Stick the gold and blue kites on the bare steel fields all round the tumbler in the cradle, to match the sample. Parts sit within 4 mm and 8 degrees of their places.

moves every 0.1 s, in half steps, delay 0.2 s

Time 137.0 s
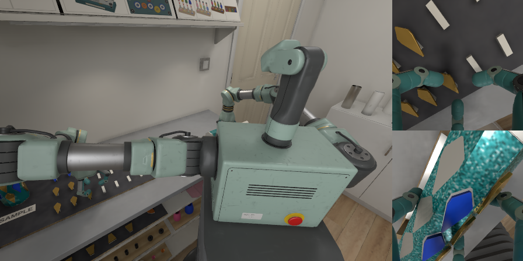C533 R553643474504600495561493421091t500440647i544527647m459526647e598564429 L401651372501600500587499550043t500530632i525486632m475485632e415556312

Ri493488499m507488499
hold
Rm507488499
Ri494489499m506488499
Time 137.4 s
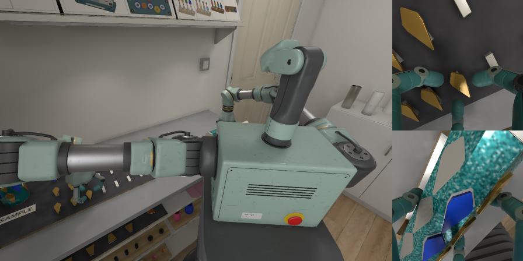C533 R553643474504600494561493421091t500440646i544527647m459526647e598564429 L398655369500600500584500554043t500530632i525486632m475485632e414558312

hold
Rm506487499 L502496501
Ri495489499
Rm505487499
hold
Ri495489499
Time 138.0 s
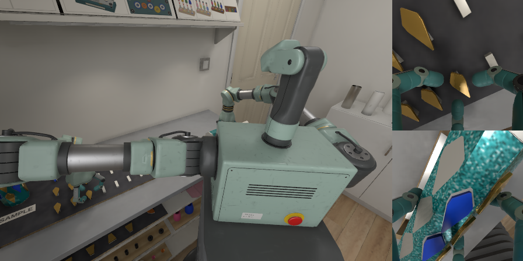C533 R553643474504600494561493421091t500439646i544527647m459526647e598564429 L398655370500600500584500554043t500530632i525486632m475485632e414558312

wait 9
Lt500502500
R501496498508500506500 L501504498502498499500t500498500i496502500m504502500
R503494497516500512500 L501508498
R505494496527502521500 L503508497i496502500m504502500
R505496496535502527500i495489499m506488499 Lt500495500i496502500m504502500
R505498494541500531500 Li496502500m504502500
